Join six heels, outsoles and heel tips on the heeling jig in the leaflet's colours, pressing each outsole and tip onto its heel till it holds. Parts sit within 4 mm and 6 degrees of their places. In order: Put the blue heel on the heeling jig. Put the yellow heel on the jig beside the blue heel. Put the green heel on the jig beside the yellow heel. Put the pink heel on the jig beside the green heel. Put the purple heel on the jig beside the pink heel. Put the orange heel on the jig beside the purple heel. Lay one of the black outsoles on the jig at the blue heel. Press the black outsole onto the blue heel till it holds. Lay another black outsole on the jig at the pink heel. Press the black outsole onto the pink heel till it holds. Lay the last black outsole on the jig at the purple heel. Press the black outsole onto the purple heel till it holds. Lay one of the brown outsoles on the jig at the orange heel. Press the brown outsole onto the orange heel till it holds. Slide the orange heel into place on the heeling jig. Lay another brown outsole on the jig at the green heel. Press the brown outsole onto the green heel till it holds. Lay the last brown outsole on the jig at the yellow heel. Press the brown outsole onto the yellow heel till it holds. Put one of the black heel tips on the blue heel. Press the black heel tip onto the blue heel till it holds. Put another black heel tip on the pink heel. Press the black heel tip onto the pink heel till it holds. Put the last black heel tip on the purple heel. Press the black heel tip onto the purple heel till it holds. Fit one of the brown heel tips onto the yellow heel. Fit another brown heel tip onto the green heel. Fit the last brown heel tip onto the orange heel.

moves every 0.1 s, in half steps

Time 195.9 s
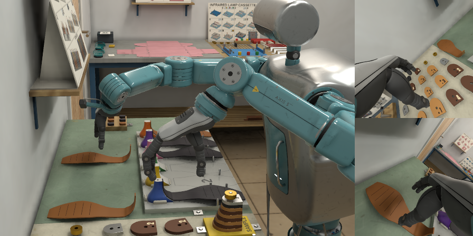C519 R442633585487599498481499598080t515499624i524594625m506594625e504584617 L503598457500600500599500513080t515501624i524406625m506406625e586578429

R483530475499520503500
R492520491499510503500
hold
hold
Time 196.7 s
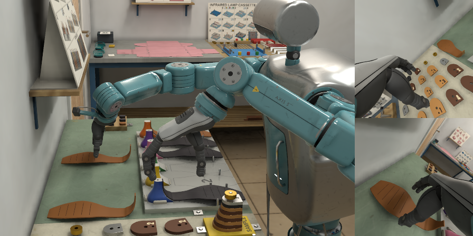C519 R441639583485599499487499599080t515499624i524594625m506594625e505587608 L503598457500600500599500513080t515501624i524406625m506406625e586578429

R499534498
R499534498
R500528500
R500520500
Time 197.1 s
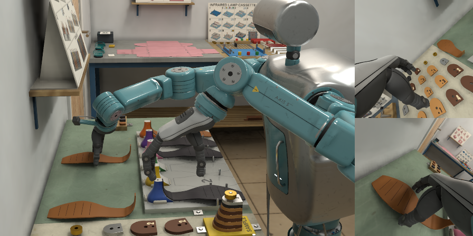C519 R441645583485599499487500599080t515499624i524594625m506594625e505591606 L503598457500600500599500513080t515501624i524406625m506406625e586578429

R500510500
hold
hold
R499500498
R499498498
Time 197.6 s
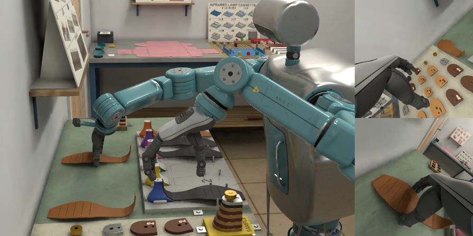C519 R441646583485599499487499599080t515499624i524594625m506594625e506592606 L503598457500600500599500513080t515501624i524406625m506406625e586578429

hold
hold
R499498503
hold
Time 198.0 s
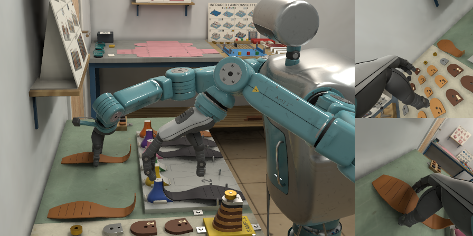C519 R440645583485599499487499599080t515499624i524594625m506594625e506592606 L503598457500600500599500513080t515501624i524406625m506406625e586578429

Rt500502500i500498500m500497500
Rt500504500i500495500m500495500
Rt500504500
Rt500504500i500495500m500495500
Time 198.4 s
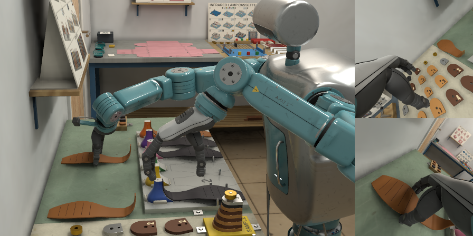C519 R440645583485599499487499599073t515502624i524591625m506590625e506591606 L503598457500600500599500513080t515501624i524406625m506406625e586578429

Rt500499500i501500500m500495500
Rt500499500m500495500
Ri500501500m500495500
Rm500495500
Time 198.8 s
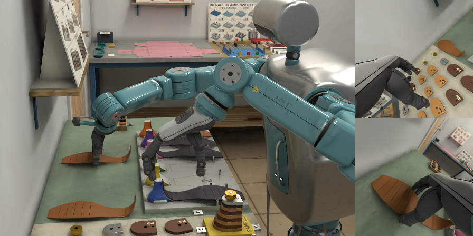C519 R440645583485599499487499599071t515502624i524591625m506584625e506591606 L503598457500600500599500513080t515501624i524406625m506406625e586578429

Rm500495500
Rt500501500i500499500m500499500
Rt500505500i500497500m500499499
Rt500508500m500499499
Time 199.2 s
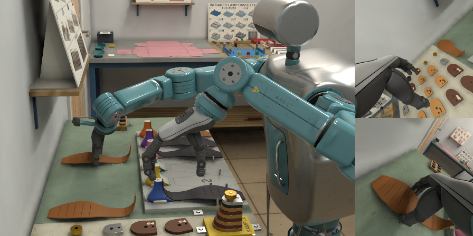C519 R440645583485599499487499599068t515503624i524590625m506582625e506591606 L503598457500600500599500513080t515501624i524406625m506406625e586578429

R500496500i500496500m500497499
R500480500t500507500m500495499
R502462499500496500500i500495500
R511446498500484500500m500495500
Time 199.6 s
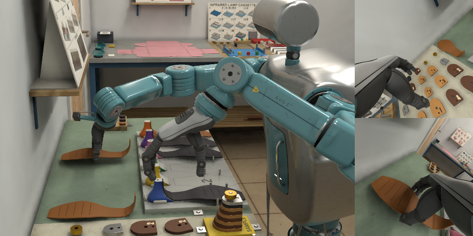C519 R441640583485599498485499599065t515504624i524588625m506581625e505589607 L503598457500600500599500513080t515501624i524406625m506406625e586578429

R523438496500468500500e489460569
R535450496500450500500e491462591
R546470496500436500500e498474603
R551484496501428497500
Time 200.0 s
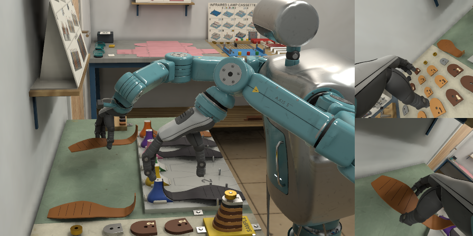C519 R449631582486599493448499585064t515505624i524587625m506580625e503583625 L503598457500600500599500513080t515501624i524406625m506406625e586578428

R550486494501428497500
R551488491499428498500
R551488491499428498500t500508500i500497500m500496499e518488579
R551488489499428498500e521488571
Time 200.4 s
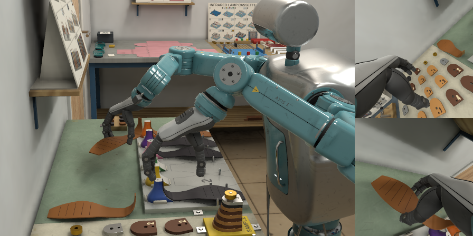C519 R460628580492599487412499547063t515505624i524587625m506580625e506580643 L503598457500600500599500513080t515501624i524406625m506406625e586578428

R555488484501428497500e522492561
R558486476499428498500e521496552
R563486468499430498500e518496543
R572486456499430498500e512494525
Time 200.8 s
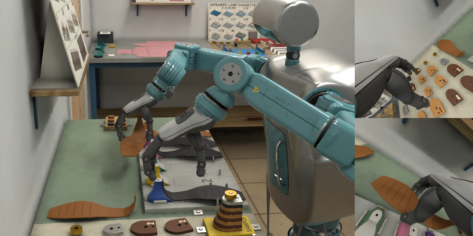C519 R473625574500599486400499496062t515506624i524586625m506580625e510579654 L503598457500600500599500513080t515501624i524406625m506406625e586578428

R576484444500428500500
R577486446500428500500
R577494453499428498500
R571502468499428498500
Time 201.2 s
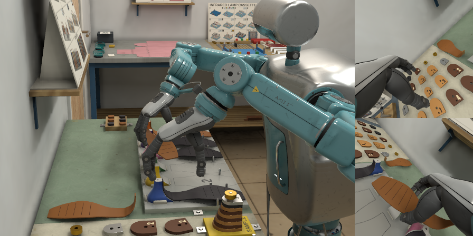C519 R490623564506599488416499446061t515507624i524586625m506580625e511579657 L503598457500600500599500513080t515501624i524406625m506406625e586578429

R566506482499430498500
R561510494499430498500e511508519
R561514502499428498500
R558516508499428498500
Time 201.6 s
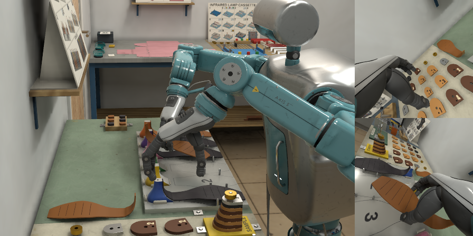C519 R504625563512599493455499411061t515507624i524586625m506579625e514581661 L503598457500600500599500513080t515501624i524406625m506406625e586578428

R556518509499428498500
R556520509502428499500t501507500i499496500m500495500
R553522508502432499500
R541528506501450497500
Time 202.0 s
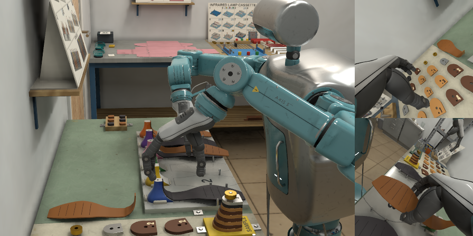C519 R515630566514599500503499400060t515507624i523585625m506579625e514586661 L503598457500600500599500513080t515501624i524406625m506406625e586578429

R525534504499470498500
R511524503500486500500
R503510501
hold
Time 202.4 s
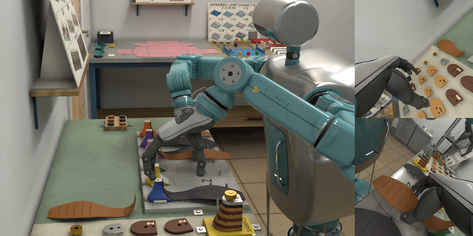C519 R518634566514599501513499401060t516507624i523585625m506578625e513590660 L503598457500600500599500513080t515501624i524406625m506406625e586578428

R500500500
hold
R495508499
R489516497501498502500e497500495
R489522497
